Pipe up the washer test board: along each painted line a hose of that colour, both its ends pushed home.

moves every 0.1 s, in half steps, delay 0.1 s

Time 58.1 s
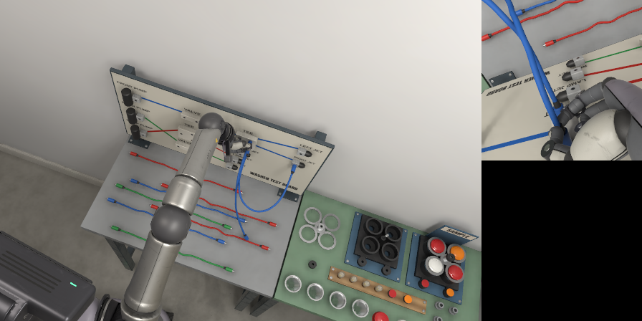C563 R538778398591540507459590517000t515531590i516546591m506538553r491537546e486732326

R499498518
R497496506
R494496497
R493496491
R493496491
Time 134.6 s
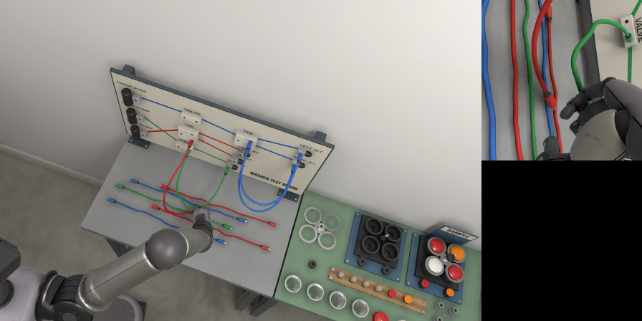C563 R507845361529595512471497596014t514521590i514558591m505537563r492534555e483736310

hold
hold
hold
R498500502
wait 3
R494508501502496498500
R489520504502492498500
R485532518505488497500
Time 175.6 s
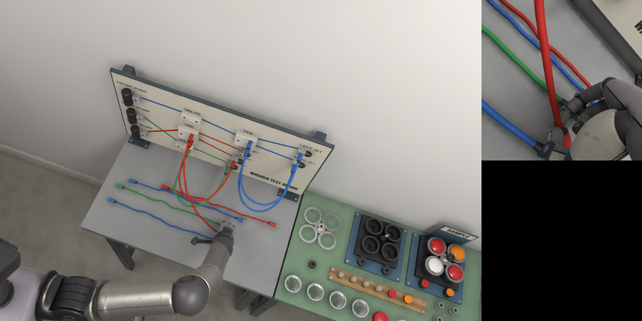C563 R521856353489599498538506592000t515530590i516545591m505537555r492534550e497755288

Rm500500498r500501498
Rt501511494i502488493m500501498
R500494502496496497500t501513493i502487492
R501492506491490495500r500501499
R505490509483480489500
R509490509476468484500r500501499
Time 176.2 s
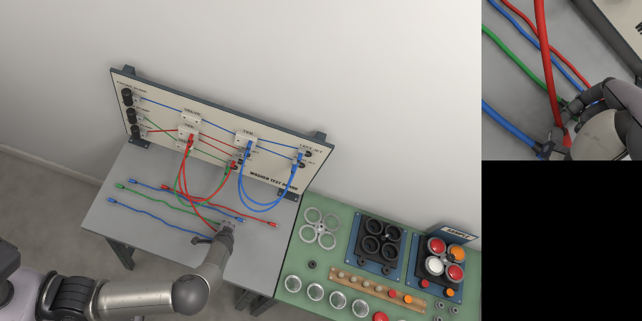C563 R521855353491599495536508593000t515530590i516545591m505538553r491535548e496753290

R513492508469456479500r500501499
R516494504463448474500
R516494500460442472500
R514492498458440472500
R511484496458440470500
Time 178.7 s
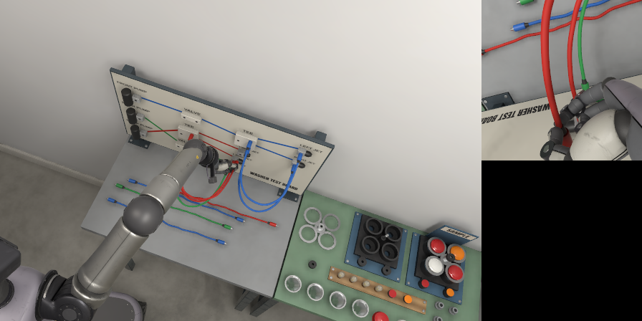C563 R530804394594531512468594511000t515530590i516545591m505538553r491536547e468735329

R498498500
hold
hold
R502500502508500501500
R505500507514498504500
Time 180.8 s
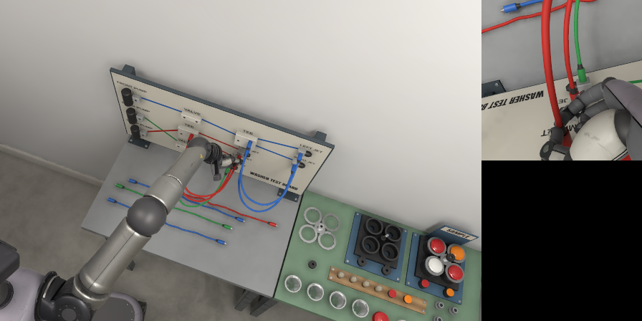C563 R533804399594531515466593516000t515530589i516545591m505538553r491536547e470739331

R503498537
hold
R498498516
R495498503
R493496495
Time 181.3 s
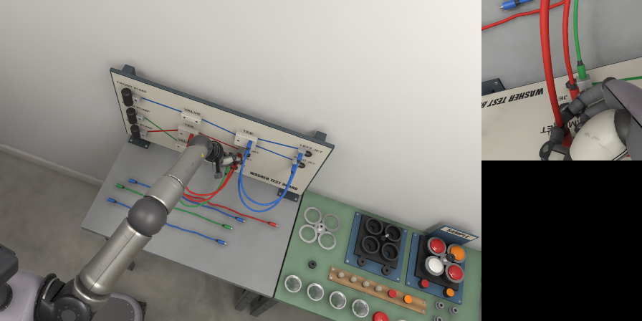C563 R533804400594531515466593516000t516530589i516544590m505538553r491536547e470740332

R492496489
R494496489
hold
Rt501514493
Ri503487491
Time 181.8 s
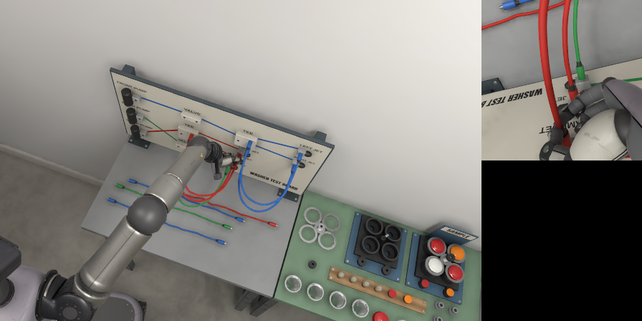C563 R533804400594531516466593516000t515530590i516545591m505538553r491536547e470737330

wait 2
Rt501512493i502488492r500500501
Rt500506497i501496496m500499504r500499504
Rt499498500i499505499m500500505r500498506
Rt500495501i499509500m500498507r500499505
Rt500494501i498509500m500498504r500499505
Ri499506501m500499503
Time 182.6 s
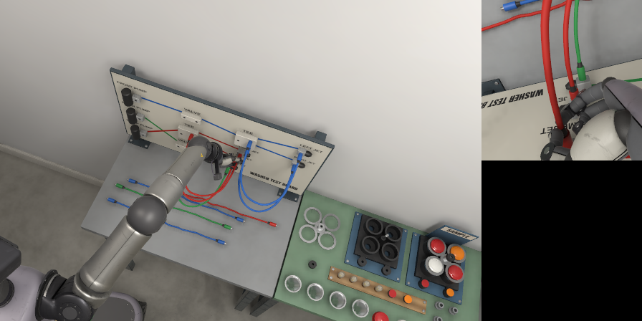C563 R533804399594531515466593516004t515527590i515551591m505536559r491534552e470737330

Rt500498500i500501500m500501503
Rr500500501
Ri500499500
hold
hold
Rt500501500
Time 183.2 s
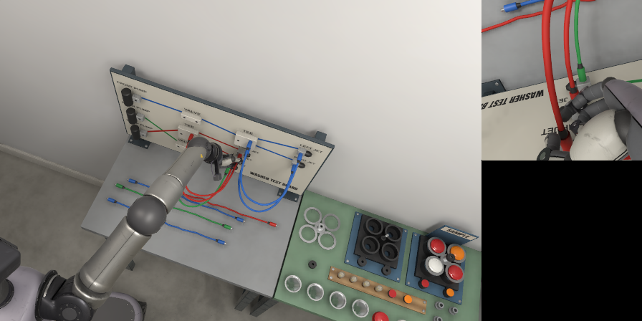C563 R533804399594531515467593516008t515524590i515554592m505537562r492534555e470737330

R496498497t500497500i500504500
R486494500e501496496
R478490501
R469486504
R469484502
R479474493505500505500
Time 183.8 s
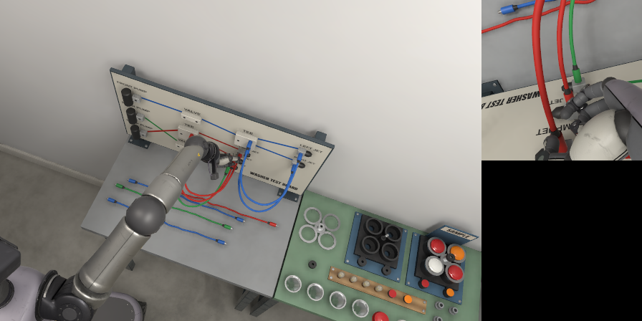C563 R529803399594531515467593516013t515522590i515558592m505537562r492534555e469736330

R489460478509504507500
R488430456518518505500
R481406435525534498500
R472404417527552492500
R466422402528564490500
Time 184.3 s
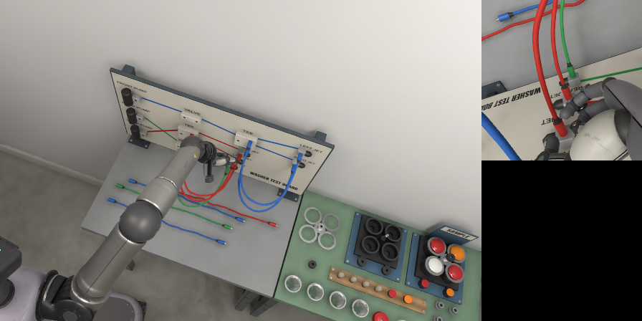C563 R527790391595531506469590531013t515522590i515558592m505537562r492534555e465725321

R474472385531568498500
R486524373533564511500e464454454
R503574371539554524500e499472449
R512606374542542532500
R515626385545532537500
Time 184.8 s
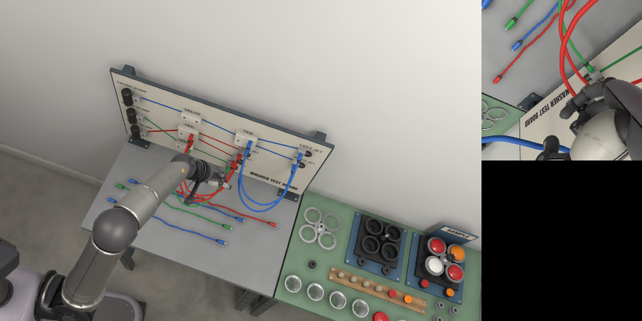C563 R525794367589540477481578560013t515522590i515558592m505537562r492534555e459716313

R516636393549526540500
R512644405554524542500
R509646412558524543500
R500642429563526542500
R491628450565528538500e562564531
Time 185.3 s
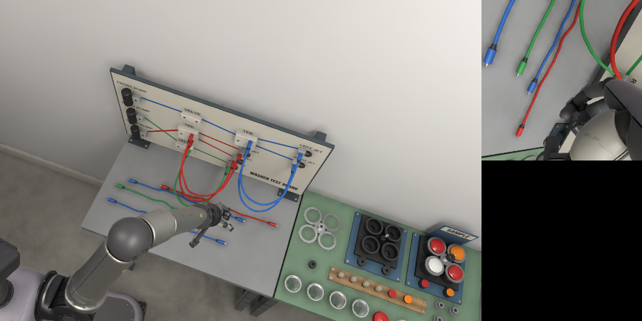C563 R527823349570569483476545586013t515522590i515558592m505537562r492534555e466721313

R477606478566534530500e559564527
R467584503563544523500
R459566516555554514500
R460552524541562508500
R467546515526562504500
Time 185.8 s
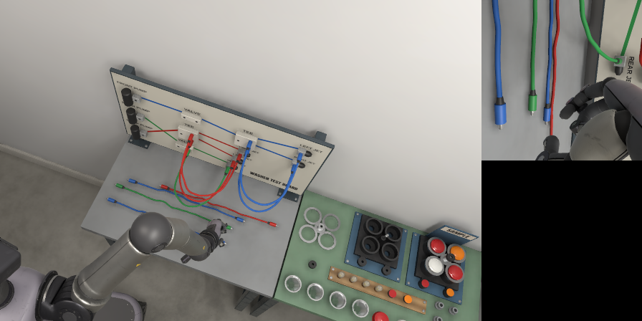C563 R521841349554584495500505600013t515522590i515558592m505537562r492534555e474732321

R477540505514556502500
R488532496506544501500
R493524493502532500500
hold
R496506497
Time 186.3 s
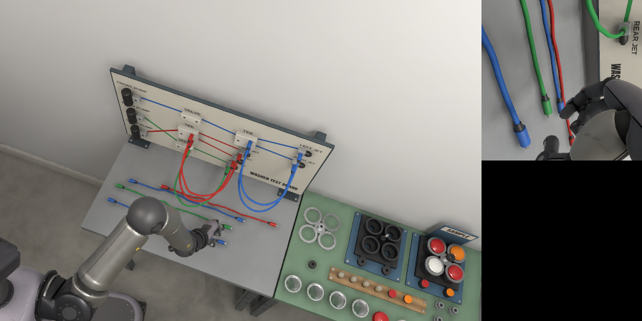C563 R518847349551585485529500596013t515522590i515558592m505537562r492534555e470738331

hold
hold
hold
R502516498t500503500i500496500
R504534499498500498500i500497499
R507550497i500497500
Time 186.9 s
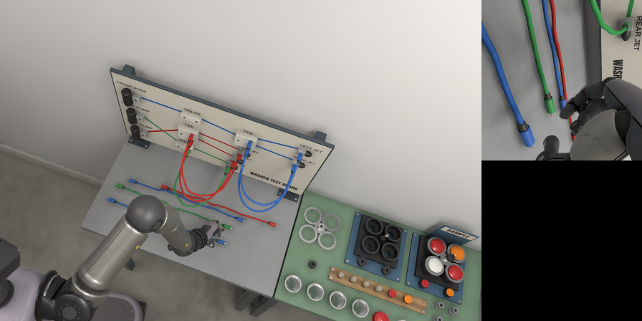C563 R518849348551585484530500596011t515523590i515556592m505537562r492534555e470740332

R508556497498498498500t500502499i500498499
R507550497t500505498i501494498m500500497r500500498
R504538499t500499500i500499500m499500500r500499500
Rt500503499i501496499m500500499r500500499
Rt500498501i500502501m500500502r500500501
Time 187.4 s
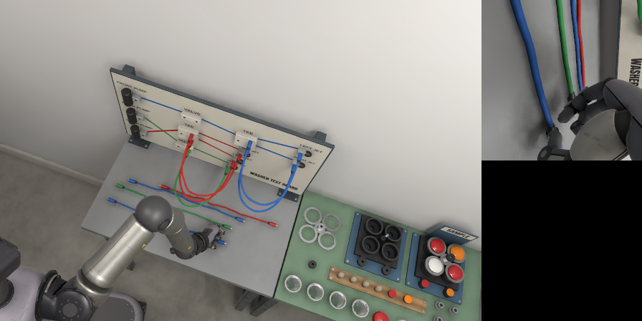C563 R520858348552584484529501596006t515526589i515552590m505536561r492534555e473749335

Rt500499501m500500501
Rt500502501i500498501
Rt500503501
Rt500504501i500496501
Rt500504500i500496500
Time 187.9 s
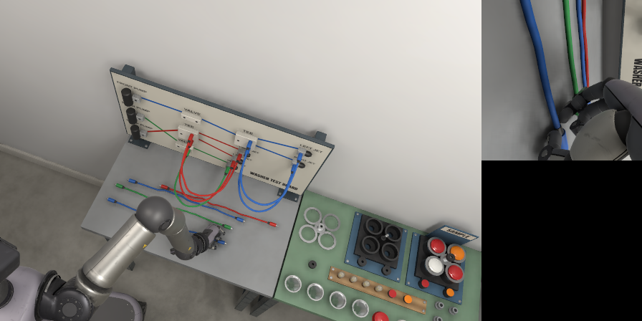C563 R520859348552584484529500596003t514528590i515550591m505536562r492534555e474749335

Ri500496501
Rt500499500i500499500
Rt501502498i501497498m500500499r500500499
R498502498t501508496i501492496m500500497r500500497
Rt502511495i502490495
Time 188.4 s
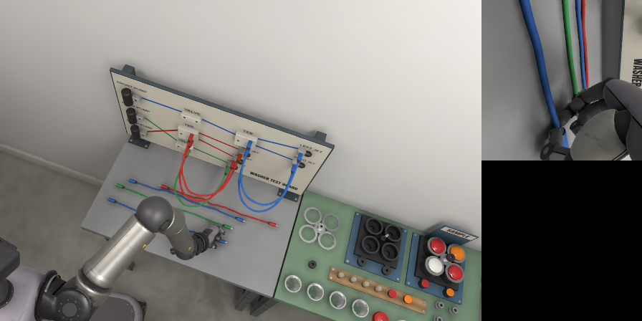C563 R520859348552584484529500596000t514530590i516548591m505536562r492534555e474749335

Rm500500497
Rm500500497r500500498
Ri501491495r500500498
Rm500500497r500500498
Rr500500498
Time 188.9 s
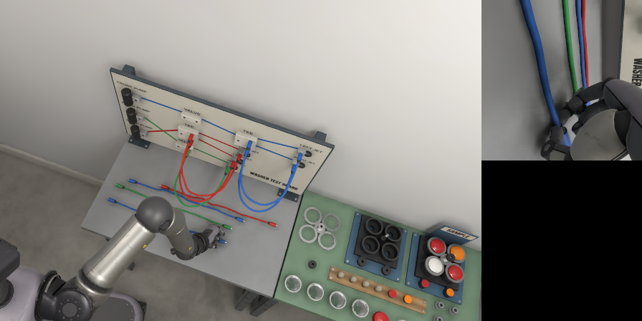C563 R520859348552584484529500596000t515531590i516547591m505536557r492534551e474749335

hold
R498498498t501511494i502489494m500500498r500501498
R498486498498498502500t502513493i503488493
R494470499493492507500m500501498r500501498
R484444498484484516500t501511494i502489494
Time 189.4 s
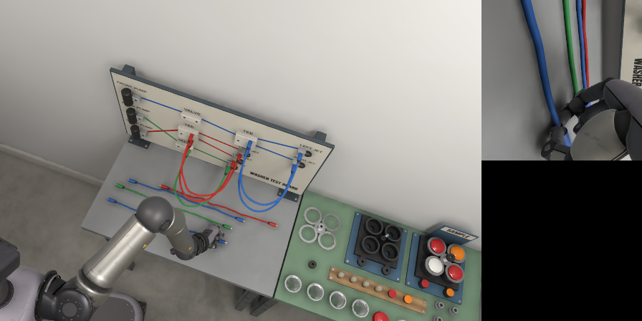C563 R520858348551584484528501596000t515531590i516547591m505537554r492535548e473747334

R472420496472474522500t501507496i502492496m500501499r500501499
R459402492458466526500t501506497i501494497m500501499r500501499
R453390491448460527500
R454376495437458519500t500508496i500493496
R459364502430460508500t501509495i501491495
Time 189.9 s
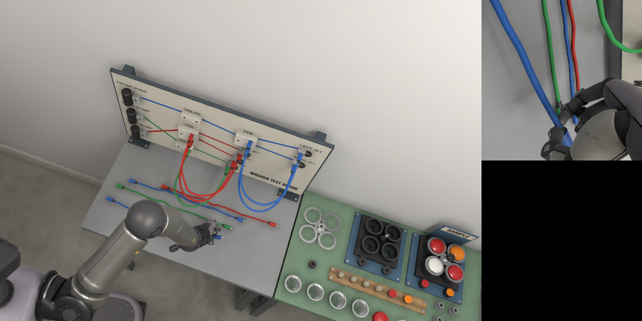C563 R513843347542587474508525596000t515531590i516547591m505538553r491536547e468727321

R470348514428460495500t501511494i502490494
R478338523427462485500t502512494i503489494
R487330534429464477500t502513493i503488493e418456494
R494328544431464472500t502514492i503487492
R500330555438464469500
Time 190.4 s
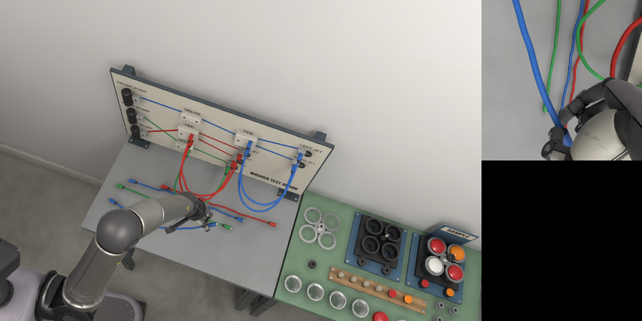C563 R509813350557566450488567574000t515531590i516546591m505538552r491536547e454715315

R507334564442462467500
R516342573450456466500
R522350582456450467500
R531358593464444470500
R537372605470438473500
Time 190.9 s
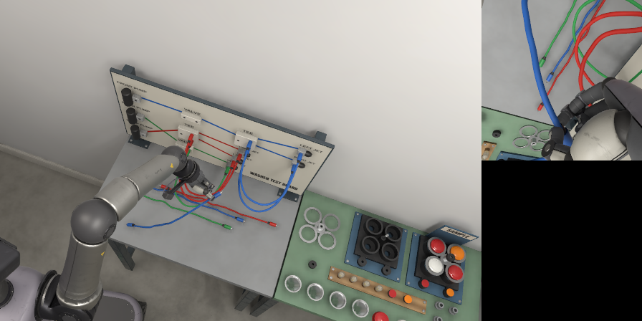C563 R513782363582533453488590542000t515532590i516546591m505538552r491536547e445715320

R540402611474438482500
R532438612479438491500
R483486601487448504500
R429524587494458515500
R381542580497464522500
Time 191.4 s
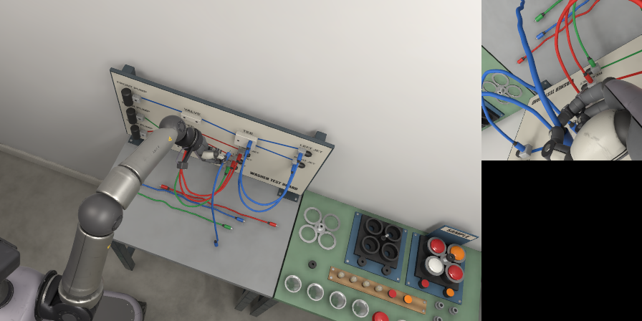C563 R518767385596522484482596523000t515532590i516546591m505538552r491536547e448719325

R363544577498464524500
R375536579499464522500t501510495i502490495
R404528575499466520500t501511494i502489494
R442518564500472514500t502512493i503488493
R471512548501478510500t501509495i501491495
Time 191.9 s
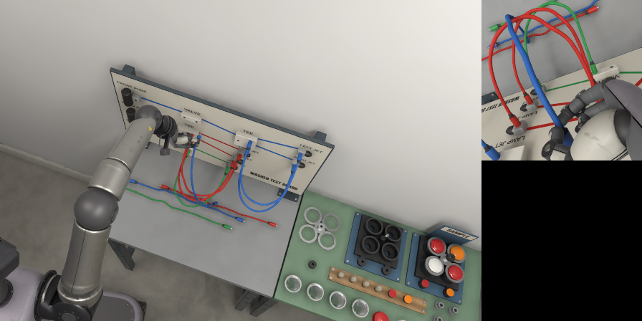C563 R496775401593535506465592516000t515532590i516546591m505538552r491536547e446721329

R488504529t501506497i501494497
hold
hold
R496498501502498500500
hold
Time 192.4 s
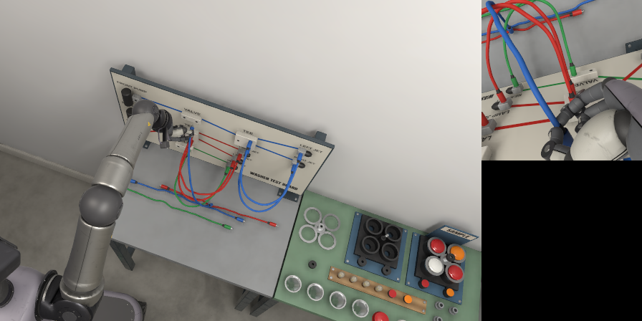C563 R494777406591538513460591513000t515531590i516547592m505538552r491536547e447722330

R498498500
hold
R498496498500502500500
R504496503500508500500
R507498507500512502500
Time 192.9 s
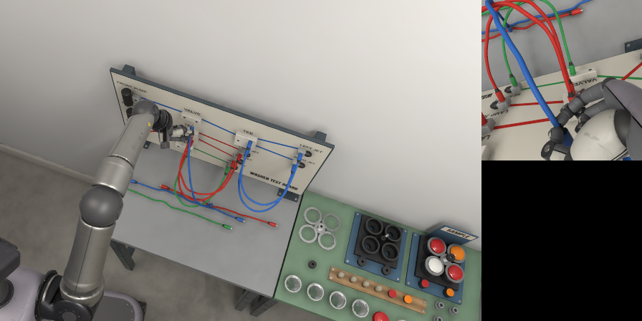C563 R494776406591538513460591514000t515531590i516547592m505538552r491536547e447722330

R508498513500512502500
R506500515
R502498514
R500498512
R498496512
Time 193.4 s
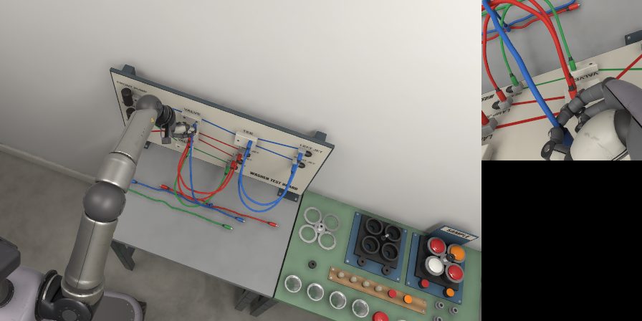C563 R496777409592539508460590516000t515531590i516547592m505538552r491536547e448726334

R496496512
R494496511
R492494513t501508496i501492496
R494496513t501510495i502491495
Rt501511494i502489494
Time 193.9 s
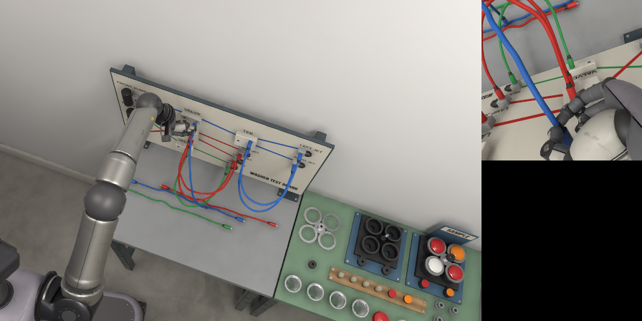C563 R495776410592539508460590516000t516531590i517547592m505538552r491536547e447728335

Rt501512494i501488493
Rt500514492i498488492
Ri502487491
hold
Ri503487492
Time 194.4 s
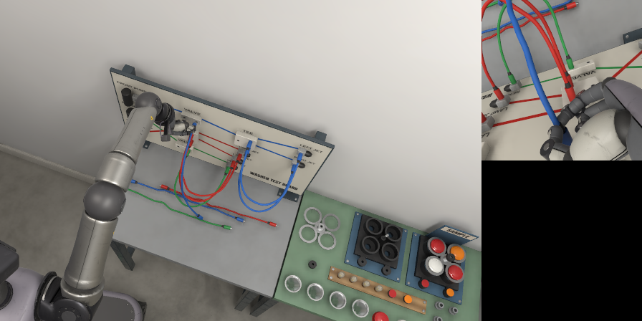C563 R495776410592539508460590516000t516531590i516546591m505538552r491536547e447728336

hold
hold
R500498516
R499498518
R499498520
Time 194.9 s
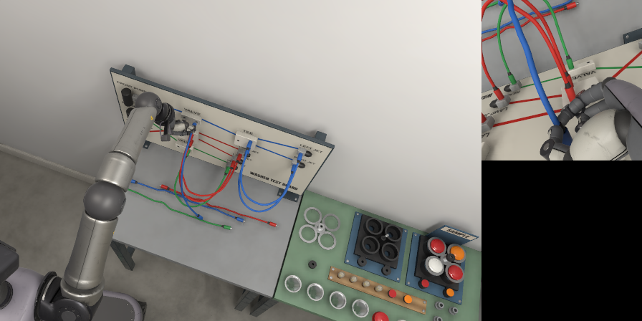C563 R495776410592539508460590516000t516531590i516546591m505538552r491536547e447728336

hold
hold
hold
hold
R503500505
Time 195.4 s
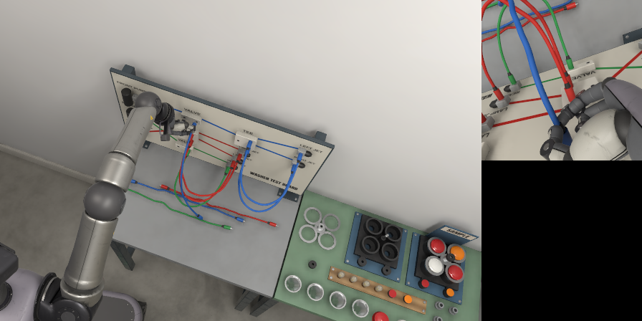C563 R495776410592539508460590516000t516531589i516546591m505538552r491536547e447729337

R505502491
R502502484
R499502480
R493498477
R493496479t500510495i502490495
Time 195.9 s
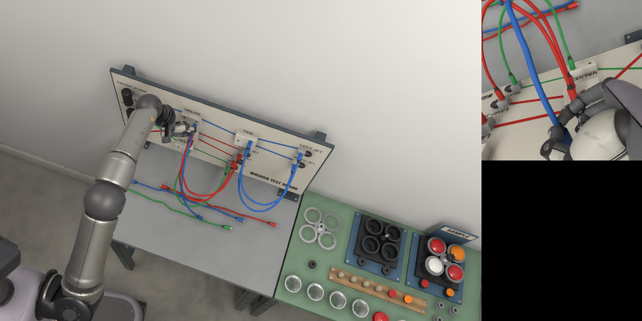C563 R495777409592539509460590516000t516531590i516546591m505538552r491536547e447725333

R492496485t499506497i501494497
hold
hold
Rt500507497
hold
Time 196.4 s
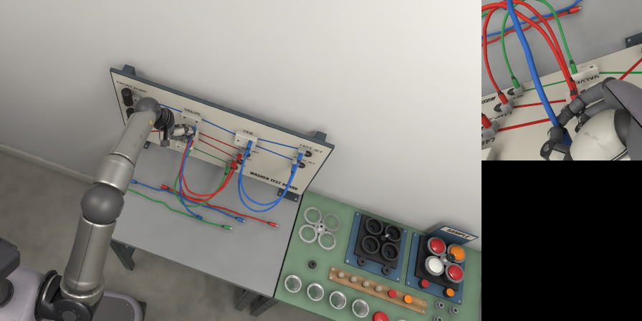C563 R495777407592539508460590516000t515531590i515547592m505538552r491536547e447724332

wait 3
R496498497
R497496495
hold
hold
R496498497
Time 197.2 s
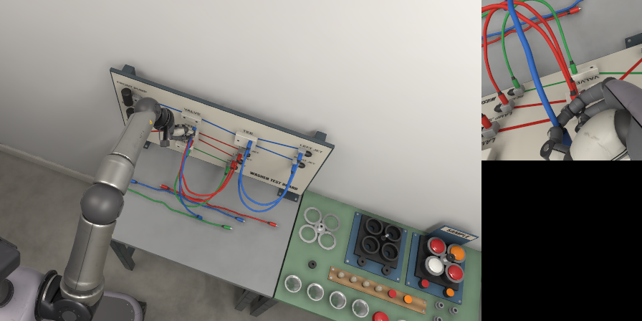C563 R495777406592539508460590516000t515531590i515547592m505538552r491536547e447723331

hold
hold
R497500504492496499500
R499502510486494498500
R502502514486494498500
R502502516
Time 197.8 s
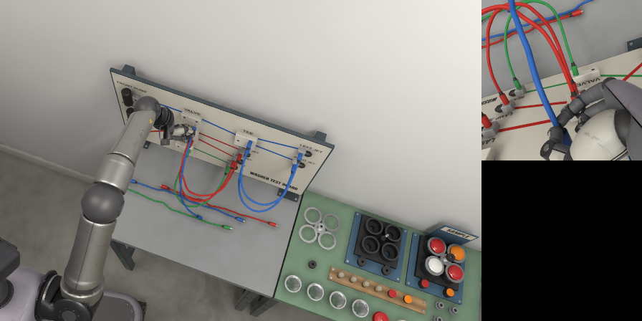C563 R495777407592539508460591511000t515531590i515547592m505538552r491536547e447725334

R502498514
R500498512
R498496512
R498498512
R496496512
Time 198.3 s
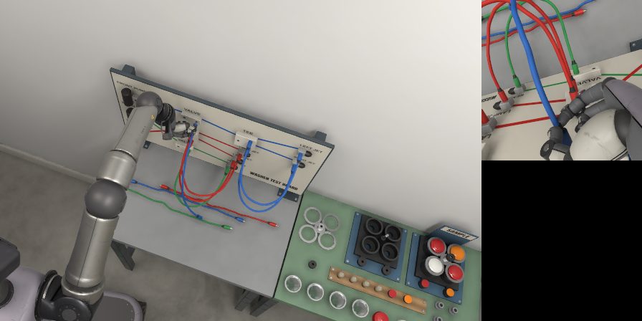C563 R496777410592539508460591509000t516531590i515547592m505538552r491536547e447729336

R496498512i502493496
R498498512t500509495i502491495
Rt500510494i502490494
Rt500512494i501489493
Rt500513493i501487492
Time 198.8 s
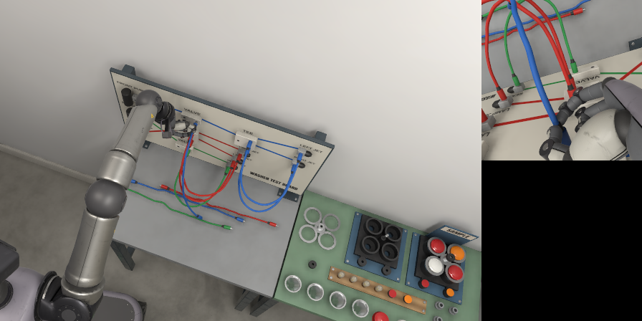C563 R495777411592539508460591509000t516531590i516547591m505538552r491536547e447730338

Rt501514492
hold
hold
hold
hold
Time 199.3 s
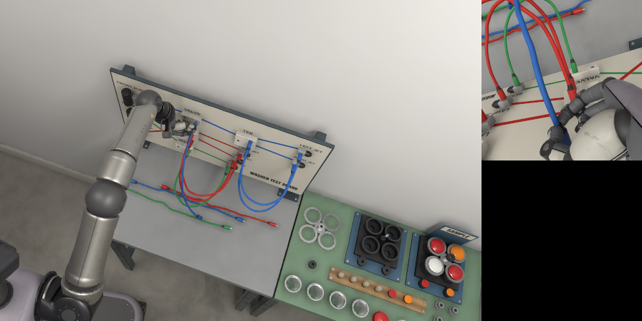C563 R495777411592539508460591509000t516531590i516546591m505538552r491536547e447730338

hold
R500496516
R500494524
R503496533
R504498539
R506500539
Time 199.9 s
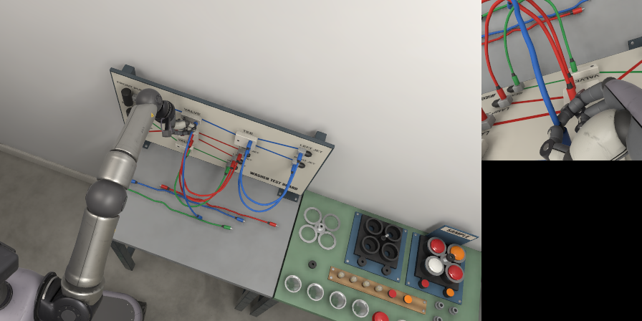C563 R496776412592539508460591509000t516531590i516547591m505538552r491536547e448733340

R504502531
R499500518
R497500506
R495500495
R494498489
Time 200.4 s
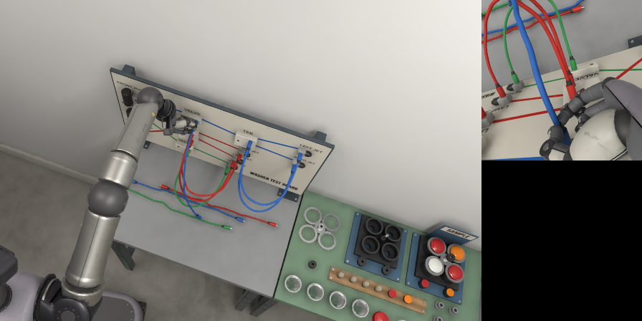C563 R496776412592539508460591508000t516531590i516546591m505538552r491536547e448732339

R494498489
hold
hold
hold
hold
hold
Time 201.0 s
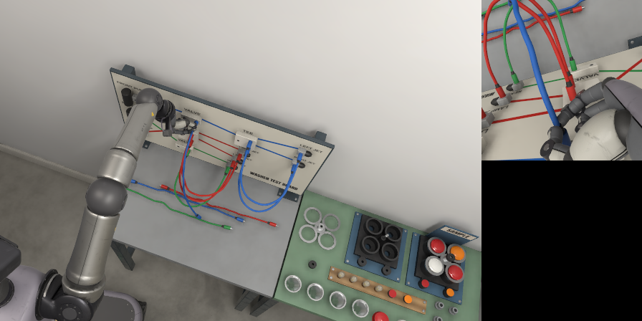C563 R496776412592539509460591509000t516531590i516546592m505538552r491536547e447729337

Rt500510494i502491494m500499502r500499502
Rt499501498i500500498m500500505r500499504
Rt499495500i499507500m500499505r500498508
Rt499494500i499508500m500499507
Rt500494501i499507501
Rt500497501i500503501m500500504r500500502
R498500500
